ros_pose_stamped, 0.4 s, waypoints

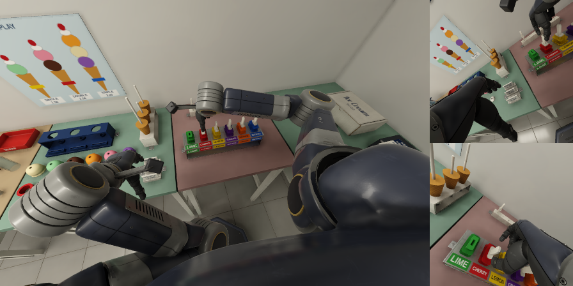R 498 -122 983, 0 2 -100, 98 -18 0, 25, tips 16 18 125, 16 74 126, 7 43 68, -10 41 60, -22 41 54. L 327 117 1025, 0 0 -100, -100 0 0, 96, tips 15 12 123, 21 -106 124, 4 -106 125, -13 -107 122, -28 -104 102. Base. Camera 101 -27 1421, 54 -21 -82, -36 -93 0
right_pose: {position: {x: 0.4975, y: -0.1221, z: 0.9831}, orientation: {x: -0.767, y: -0.642, z: -0.007, w: 0.009}}
right_gripper: {position: 0.0252}
right_thumb: {thumb_x: 0.0156, thumb_y: 0.0182, thumb_z: 0.1246}
right_index: {index_x: 0.0156, index_y: 0.0736, index_z: 0.1256}
right_middle: {middle_x: 0.0067, middle_y: 0.0433, middle_z: 0.0678}
right_ring: {ring_x: -0.0102, ring_y: 0.0410, ring_z: 0.0602}
right_little: {little_x: -0.0222, little_y: 0.0408, little_z: 0.0542}
left_pose: {position: {x: 0.3273, y: 0.1174, z: 1.0247}, orientation: {x: 0.707, y: -0.707, z: -0.001, w: 0.000}}
left_gripper: {position: 0.0960}
left_thumb: {thumb_x: 0.0150, thumb_y: 0.0120, thumb_z: 0.1231}
left_index: {index_x: 0.0211, index_y: -0.1057, index_z: 0.1242}
left_middle: {middle_x: 0.0040, middle_y: -0.1062, middle_z: 0.1253}
left_ring: {ring_x: -0.0126, ring_y: -0.1069, ring_z: 0.1215}
left_little: {little_x: -0.0282, little_y: -0.1044, little_z: 0.1022}
base: {forward: 0.0000, left: 0.0000, turn_left: 0.000}

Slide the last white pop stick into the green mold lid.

right_pose: {position: {x: 0.5514, y: -0.1213, z: 1.0031}, orientation: {x: -0.767, y: -0.642, z: -0.007, w: 0.009}}
right_gripper: {position: 0.0254}
right_thumb: {thumb_x: 0.0155, thumb_y: 0.0195, thumb_z: 0.1249}
right_index: {index_x: 0.0157, index_y: 0.0742, index_z: 0.1255}
right_middle: {middle_x: 0.0067, middle_y: 0.0433, middle_z: 0.0738}
right_ring: {ring_x: -0.0103, ring_y: 0.0407, ring_z: 0.0634}
right_little: {little_x: -0.0210, little_y: 0.0390, little_z: 0.0592}
left_pose: {position: {x: 0.3271, y: 0.1171, z: 1.0247}, orientation: {x: 0.707, y: -0.707, z: -0.001, w: -0.001}}
